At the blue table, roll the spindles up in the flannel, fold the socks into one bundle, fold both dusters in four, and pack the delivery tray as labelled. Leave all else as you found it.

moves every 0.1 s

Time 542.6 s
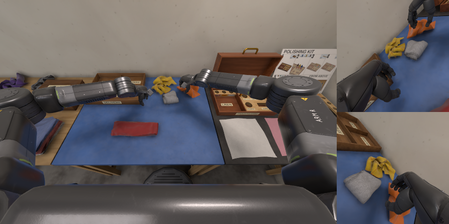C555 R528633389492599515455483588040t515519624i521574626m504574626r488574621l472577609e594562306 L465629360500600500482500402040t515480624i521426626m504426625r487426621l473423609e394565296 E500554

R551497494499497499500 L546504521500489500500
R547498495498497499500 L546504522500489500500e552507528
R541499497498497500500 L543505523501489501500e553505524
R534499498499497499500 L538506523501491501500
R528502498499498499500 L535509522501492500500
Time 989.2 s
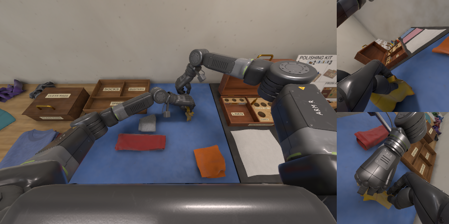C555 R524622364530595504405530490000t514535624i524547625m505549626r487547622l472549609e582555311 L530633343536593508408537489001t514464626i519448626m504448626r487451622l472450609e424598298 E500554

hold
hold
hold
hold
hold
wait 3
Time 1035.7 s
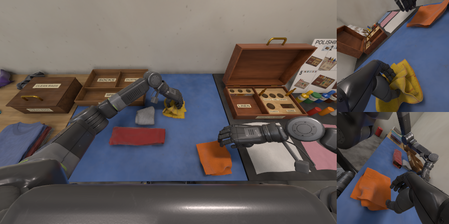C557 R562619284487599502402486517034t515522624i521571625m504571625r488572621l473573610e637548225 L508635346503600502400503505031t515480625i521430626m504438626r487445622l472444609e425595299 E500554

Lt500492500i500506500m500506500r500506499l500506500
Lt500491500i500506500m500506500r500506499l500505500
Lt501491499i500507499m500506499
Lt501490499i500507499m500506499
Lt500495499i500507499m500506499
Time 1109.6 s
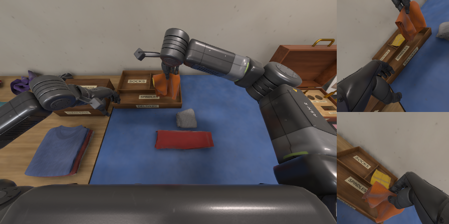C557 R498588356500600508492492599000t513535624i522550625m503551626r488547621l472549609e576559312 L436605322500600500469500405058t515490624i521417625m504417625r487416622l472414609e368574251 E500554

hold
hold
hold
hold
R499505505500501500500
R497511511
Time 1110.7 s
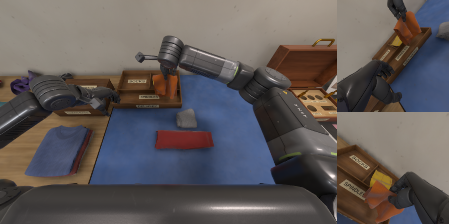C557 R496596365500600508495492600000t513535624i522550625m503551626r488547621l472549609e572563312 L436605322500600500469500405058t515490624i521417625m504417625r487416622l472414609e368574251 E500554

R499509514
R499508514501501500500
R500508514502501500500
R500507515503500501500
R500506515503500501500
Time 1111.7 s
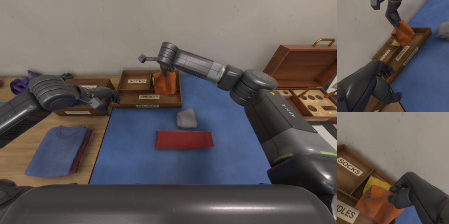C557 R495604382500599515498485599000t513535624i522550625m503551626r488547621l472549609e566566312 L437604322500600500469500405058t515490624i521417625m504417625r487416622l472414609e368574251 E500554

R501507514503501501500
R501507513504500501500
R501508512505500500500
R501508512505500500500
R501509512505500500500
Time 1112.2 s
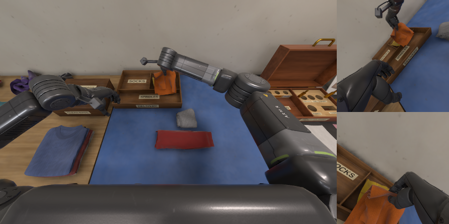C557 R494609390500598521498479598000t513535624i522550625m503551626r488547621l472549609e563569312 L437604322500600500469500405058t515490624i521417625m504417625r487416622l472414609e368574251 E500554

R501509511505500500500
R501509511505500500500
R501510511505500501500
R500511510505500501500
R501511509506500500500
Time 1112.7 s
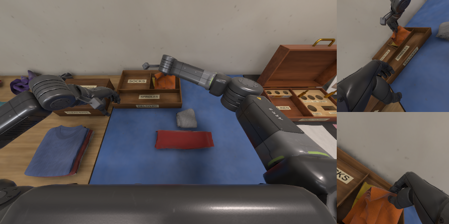C557 R494615396499596530498470595000t513535624i522550625m503551626r488547621l472549609e560572311 L437604322500600500469500405058t515490624i521417625m504417625r487416622l472414609e368574251 E500554

R501510510507500500500
R501511509507500500500
R501511509506500501500
R501512509506500501500e493506498
R501511508506500500500e492505498
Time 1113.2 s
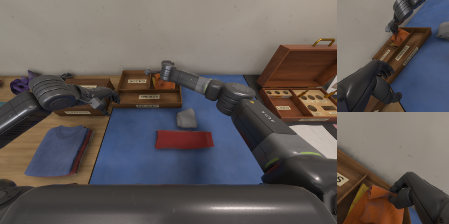C557 R494621402499592539498461592000t513535624i522550625m503551626r488547621l472549609e557577310 L437604322500600500469500405058t515490624i521417625m504417625r487416622l472414609e369574251 E500554

R501506504504500500500
R501502500502500500500
R501499499
hold
hold
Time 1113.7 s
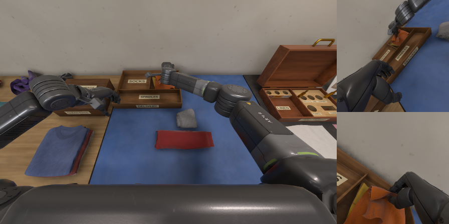C557 R494624404499590544498456590000t513535624i522550625m503551626r488547622l472549609e556578310 L437605322500600500469500405058t515490624i521417625m504417625r487416622l472414609e369574251 E500554

R501500501499500500500
R502502503498500500500
R502502504498500500500
R501503504497500500500
R501503503497500500500
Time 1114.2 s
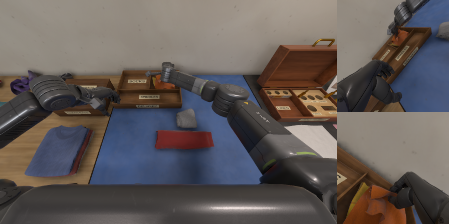C557 R495625406499591540498460591000t513535624i522550625m503551626r488547622l472549609e553577310 L437605322500600500469500405058t515490624i521417625m504417625r487416622l472414609e369574251 E500554

R501503502497500500500
R501503501497500500500
R501503501497500500500
R501503501497500500500
R501503500497500500500
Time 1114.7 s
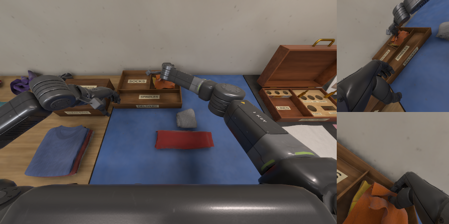C557 R495628407499594534498466594000t513535624i522550625m503551626r488547622l472549609e550577310 L437605322500600500469500405058t515490624i521417625m504417625r487416622l472414609e369574251 E500554

R501503500497500500500
R501503500497500500500
R501502500
R501502499498500500500
hold
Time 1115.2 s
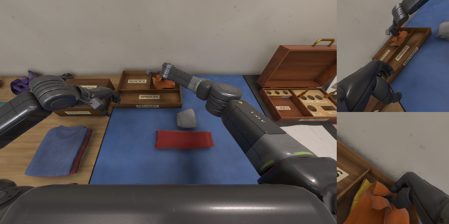C557 R495629407500595530498470595000t513535624i522550625m503551626r488547622l472549609e547576310 L437604322500600500469500405058t515490624i521417625m504417625r487416622l472414609e369574252 E500554

R501499499500500500500
hold
hold
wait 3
R501500499501500500500
Rt503511497i499494498m501498499r499502500l500502500
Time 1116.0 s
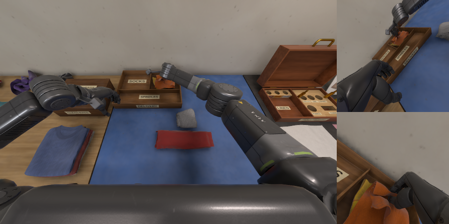C557 R495629407500595530498470595000t513535624i522550625m503551626r488547622l472549609e547576310 L437604322500600500469500405058t515490624i521417625m504417625r487416622l472414609e369574252 E500554

R502499498501500501500t502503499i499504500m500506500r499510501l499508501
R502499497502500501500t502495500i499513501m500509499r500515501l499515501
Rt502492500i499515501m500514500r500518501l500515500
R500498498501500500500t501490501i500515500m500512500r501511500
R501497498501500500500t500494500i500509499m500507500r500506499l501506499
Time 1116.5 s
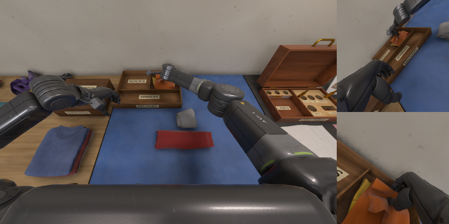C557 R495629406499595532498468595020t515529624i521563626m504564625r487565622l472565610e549577310 L437605322500600500469500405058t515490624i521417625m504417625r487416622l472414609e368574251 E500554

R501497498502500500500t500498500i500503499l501504500
R501497498l500503500
R501497498502500500500
R501497498
R501497497501500501500
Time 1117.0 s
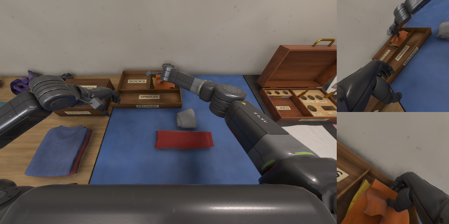C557 R495628406499594535498465594024t515527624i521566625m504566625r487567621l472569609e551578310 L437604322500600500469500405058t515490624i521417625m504417625r487416622l472414609e369574251 E500554

R501496498502500500500
R501496498
R500496498
R501494499
R501493499501500501500
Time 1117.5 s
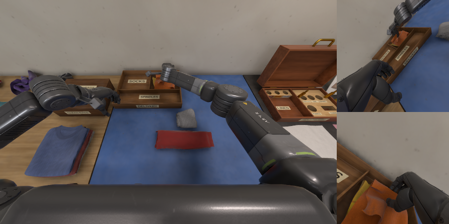C557 R495627405499593537498463593024t515527624i521566625m504566625r487567621l472569609e552578310 L437604322500600500469500405058t515490624i521417625m504417625r487416622l472414609e369574251 E500554

R501492499
R501491499
R501490499
R501490498
R501489497
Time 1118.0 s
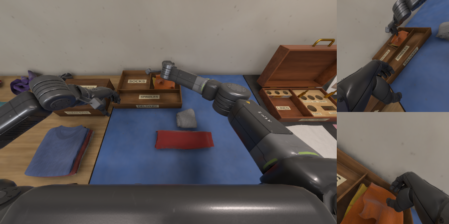C557 R495623405499593538498462593024t515527624i521566625m504566625r487567621l472569609e554576310 L437604322500600500469500405058t515490624i521417625m504417625r487416622l472414609e369574251 E500554

R501487495498500500500
R501485493497500500500
R501483491497500500500
R501482489497500500500
R501482488497500500500e508489503
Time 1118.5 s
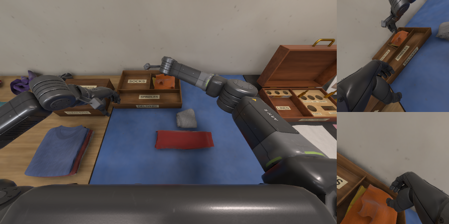C557 R495615401499594533498467594024t515527624i521566625m504566625r487567621l472569609e558573311 L437605322500600500469500405058t515490624i521417625m504417625r487416622l472414609e369574251 E500554

R501488492
R501495496
hold
hold
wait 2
R496503497
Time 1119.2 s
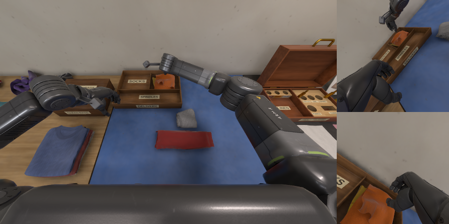C557 R495612399499595532498468595024t515527624i521566625m504566625r487567621l472569609e560571312 L437605322500600500469500405058t515490624i521417625m504417625r487416622l472414609e369574251 E500554

R492506494499500499500
R490508493
R491507493
R493508494
R494508495
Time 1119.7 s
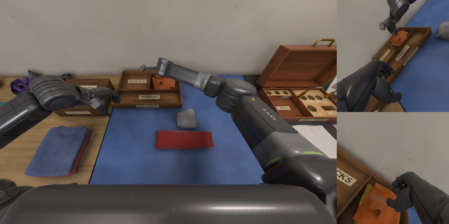C557 R490617396500595531498469595024t515527624i521566625m504566625r487567621l472569609e556573311 L437605322500600500469500405058t515490624i521417625m504417625r487416622l472414609e369574251 E500554

R496508496
R497507496
R498507496
R498507497
R498507497
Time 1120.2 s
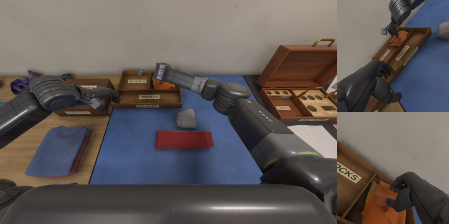C557 R488621395500595531498469595024t515527624i521566625m504566625r487567621l472569609e554576310 L437605322500600500469500405058t515490624i521417625m504417625r487416622l472414609e369574251 E500554

R498506497
R497506496
R497505496
R496504495
R496503495
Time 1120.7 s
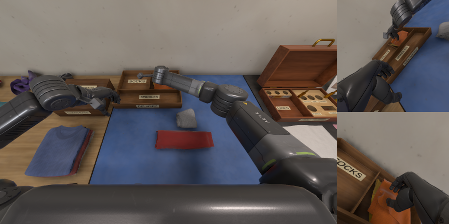C557 R486625394500595531498469595024t515527624i521566625m504566625r487567621l472569609e552578310 L437605322500600500469500405058t515490624i521417625m504417625r487416622l472414609e369574251 E500554

R496502495
R497501496
R497500496
R496500495
R496499495
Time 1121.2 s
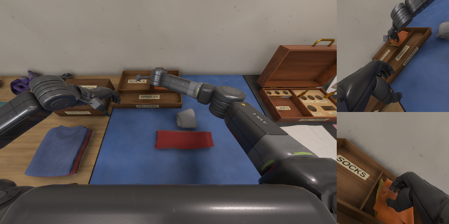C557 R483626391500595531498469595024t515527624i521566625m504566625r487567621l472569609e551579309 L437605322500600500469500405058t515490624i521417625m504417625r487416622l472414609e369574251 E500554

R496499495
R496499495
R495500494
R495500494
R496500495e496497501
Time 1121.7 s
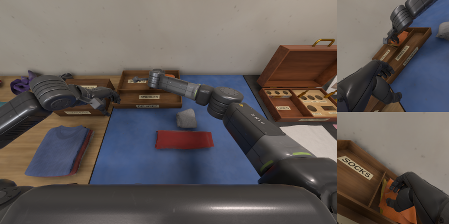C557 R481627389500595531498469595024t515527624i521566625m504566625r487567621l472569609e549580309 L437605322500600500469500405058t515490624i521417625m504417625r487416622l472414609e369574251 E500554

R498499497
hold
hold
hold
R500494499
R500489500
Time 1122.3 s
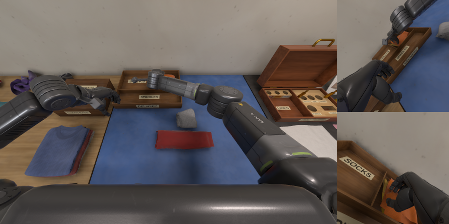C557 R480626388500595531498469595024t515527624i521566625m504566625r487567621l472569609e549578309 L437605322500600500469500405058t515490624i521417625m504417625r487416622l472414609e369574251 E500554

R501489501
R501492502499499500500
R501494505
R500495508
R500497510
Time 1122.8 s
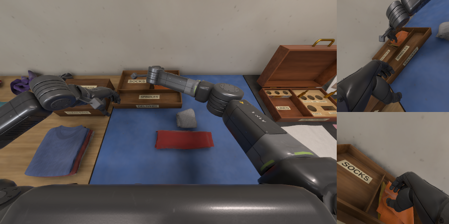C557 R479623391499595530497470595024t515527624i521566625m504566625r487567621l472569609e548576310 L437605322500600500469500405058t515490624i521417625m504417625r487416622l472414609e369574252 E500554

R500497512
R500498511
R500498508
R501501504
R501503502
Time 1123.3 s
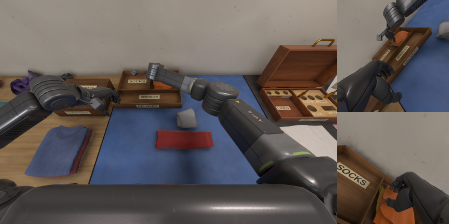C557 R479622396500595530497470595024t515527624i521566625m504566625r487567621l472569609e543575310 L437605322500600500469500405058t515490624i521417625m504417625r487416622l472414609e369574251 E500554

R500506500
R500507499
R501507499
R501505500
R501503498
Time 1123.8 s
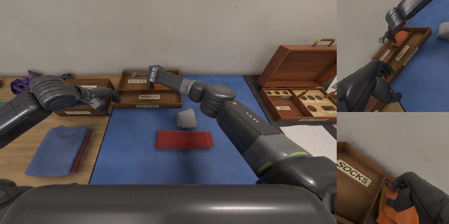C557 R479626397499595530497470595024t515527624i521566625m504566625r487567621l472569609e542577309 L437605322500600500469500405058t515490624i521417625m504417625r487416622l472414609e369574251 E500554

R501501496
R501500494
R500499492
R501500491
R501500491
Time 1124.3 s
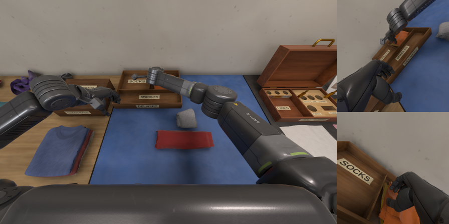C557 R479627394499595530497470595024t515527624i521566625m504566625r487567621l472569609e544578309 L437605322500600500469500405058t515490624i521417625m504417625r487416622l472414609e369574251 E500554

R500499492
R500499493
R501499493
R501499493
R501499493e503499501
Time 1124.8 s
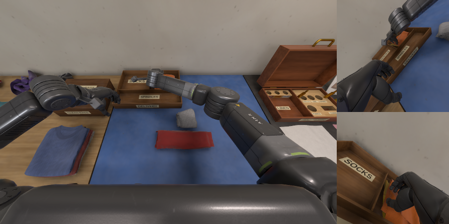C557 R479628390499595530497470595024t515527624i521566625m504566625r487567621l472569609e546579309 L437605322500600500469500405058t515490624i521417625m504417625r487416622l472414609e369574251 E500554

R500499493e502498501
hold
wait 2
R501499499
hold
R501498499
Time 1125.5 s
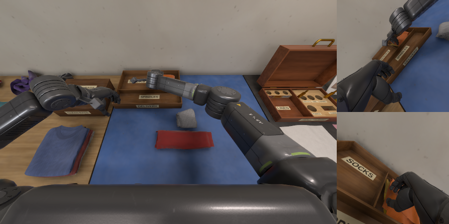C557 R478628389499595530497470595024t515527624i521566625m504566625r487567621l472569609e547579309 L437605322500600500469500405058t515490624i521417625m504417625r487416622l472414609e369574251 E500554

R501495499501501501500
R501491499
R501488499
R502487499
R503487498499500500500
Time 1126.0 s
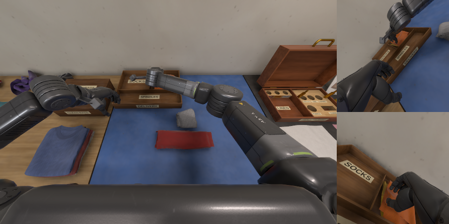C557 R479623389499595531498469595024t515527624i521566625m504566625r487567621l472569609e548578309 L437605322500600500469500405058t515490624i521417625m504417625r487416622l472414609e369574251 E500554

R504486497498500500500
R507484497498500500500
R509483496498500500500
R513484495498500500500
R514483493498500500500
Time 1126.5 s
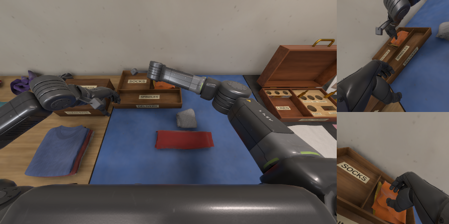C557 R482616387499596527498473596024t515527624i521566625m504566625r487567621l472569609e553575311 L437605322500600500469500405058t515490624i521417625m504417625r487416622l472414609e369574251 E500554

R517481493498500500500e518488504
R517481493497500500500e518489503
R511488495e510494501
hold
hold
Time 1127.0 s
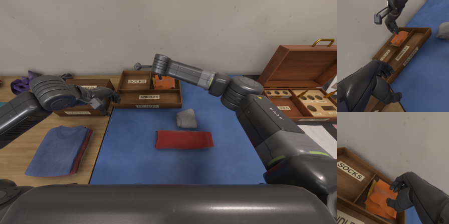C557 R488610385499597524498476597024t515527624i521566625m504566625r487567621l472569609e560571312 L437605322500600500469500405058t515490624i521417625m504417625r487416622l472414609e368574251 E500554

hold
B499500500
B491500500
B476500500
B461500500
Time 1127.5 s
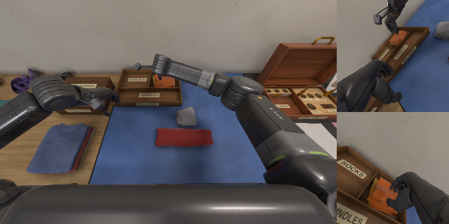C557 R488611383499597523498477597024t515527624i521566625m504566625r487567621l472569609e560571311 L437605320500600499469499405058t515490624i521417625m504417625r487416622l472414609e368574250 E500554

R501494492 B453500501
B454500501
B462500501
B477500500
hold
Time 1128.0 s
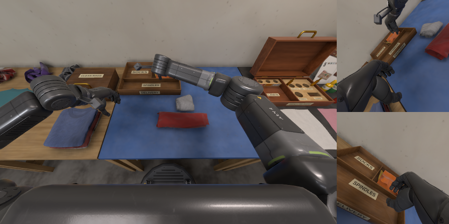C556 R488609386499597525498475597024t515527624i521566625m504566625r487567621l472569609e560571315 L437604323500600501469501405058t515490624i521417625m504417625r487416622l472414609e369574255 E500554

hold
hold
hold
hold
hold
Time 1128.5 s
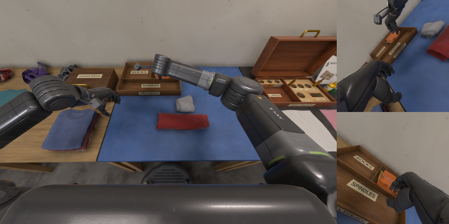C557 R488610384499597524498476597024t515527624i521566625m504566625r487567621l472569609e560571311 L437605322500600500469500405058t515490624i521417625m504417625r487416622l472414609e368574251 E500554

hold
hold
hold
hold
R509498492499500501500t500498500i500502500m500502500r500502500l500501500 L505499499500499499500t500501500i500499500m500499500r500499500l500499500
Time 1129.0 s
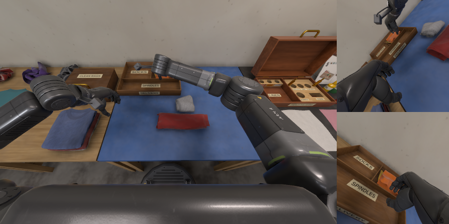C557 R488610384499597524498476597024t515527624i521566625m504566625r487567621l472569609e560571312 L437605322500600500469500405058t515490624i521417625m504417625r487416622l472414609e369574251 E500554

R516498485498500501500t500493500i500507500m500507500r500507500l500507500 L510500498500498499500t500506500i500493500m500493500r500493500l501496500
R521499482498500501500t500487500i500512500m500513500r500511500l500512500 L513500499500498499500t500512500i500488500m500488500r500488500l500492499
R520500482498500502500t500484500i500516500m500515500r500515500l500516500 L514500499500498499500t500516500i500484500m500484500r500484500l500489497
R520501482497500502500t500482500i500518500m500516500r500517500l500516499 L513502499500497499500t500515499i500487500m500483500r500486500l499486494
R519500481497500501500t500482500i500518500m500518500r500518500l500515497 L514502499499497498500t500511499i500492500
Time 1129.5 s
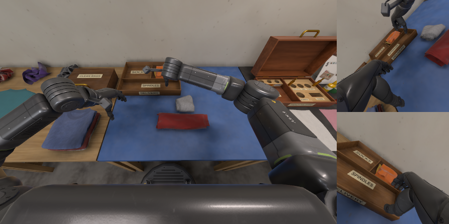C557 R497610376496598521499479598058t515511625i521584626m504583625r487583622l472587610e572573309 L442606322502600500473500404091t515506624i521400625m504400625r487400622l472402606e372579256 E500554

R519499481498500501500t500483500i500516500m500519500r500518500l500514495 L515502499t500506499i500496500r500493500
R519500481498500501500t500485499i500513499m500518500r500514500l500512494e523500493 L515502499500498499500i500497499
R520501480497500502500t500489498i500508499l500508496e523499493 L516502499500497499500
R520500480497500502500i500506499r500507500l500506497 L517502499500497498500i500497499
R520501479497500501500 L518503499
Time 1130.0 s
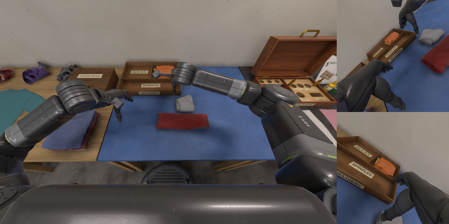C557 R508611365494598516499484599096t515489623i521605624m504606625r487605622l472603603e585574305 L451607322506600499478500402096t515512623i521396625m504394625r487393622l472396602e377586262 E500554

R520500479497500501500 L518503499500498499500
R522501478497500502500t500499500 L519503499500497499500
R523502477498501502500 L520503498500497498500
R524503476498501502500 L523504498499497498500
R524503475497501502500 L524505498499497498500
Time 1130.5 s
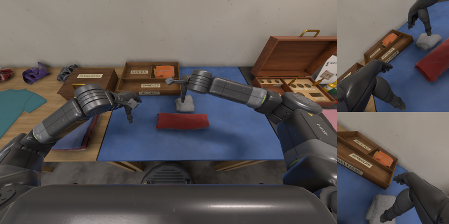C557 R520612353491599512501488599096t515487623i521606624m504606625r487607622l472604603e598576298 L462610322509600498483500401096t515512623i521394624m504394625r487393622l472396602e385593270 E500554

R524504474497500502500 L525506498500497498500
R524504473497500502500e527497479 L526506498500497498500
R524505474e526495479 L527506498500497498500
R523505474498501502500 L526506498500497498500
R521506475497501502500 L525506498500497498500
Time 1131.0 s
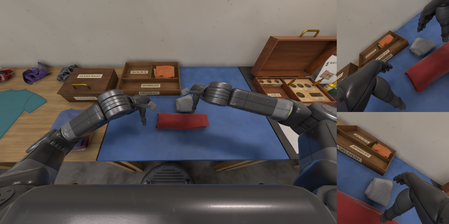C557 R532615339487599508502492600096t515488623i521606624m504606625r487607622l472604603e612575287 L476614321513599499489500401096t515512623i521394624m504394625r487393622l472396602e397601277 E500554

R519505477497501502500 L524505499500497498500
R516504480497500502500 L521506499500497498500
R513504482497500502500 L518505499500497498500
R510503484 L516504499
R508503485499500501500 L515504499500499499500
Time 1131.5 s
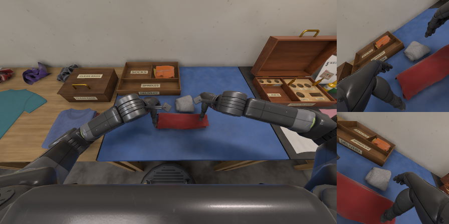C557 R539618329484599504503497600096t515488623i521606624m504606625r487607622l472604603e621574277 L486617321516599499493500400096t515512623i521394624m504394625r487393622l472396602e408606280 E500554

R507503487 L515504499500499499500
R507503487499500501500 L514504499500499499500
R506503487 L513503499500499499500
R506502489499500501500 L511503499500499499500
R505502490 L510504499500499499500
